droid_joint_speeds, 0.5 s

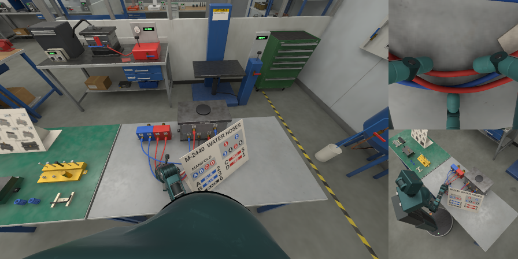R joints -40 -5 112 14 -72 149, 322 217 10, 6 -8 -99, -36 -93 6, 55, tips 0 -36 142, 31 18 141, -31 18 141. Torso joints 761. Base. Camera 104 17 800, 61 14 -78, 22 -98 0

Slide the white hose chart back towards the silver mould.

[-0.01, -0.02, -0.05, 0.00, 0.06, -0.01, 0.73, 0.000, 0.006, -0.006, -0.015, -0.009, -0.002, 0.013, -0.008, -0.003, 0.000, 0.000, 0.000, 0.000]
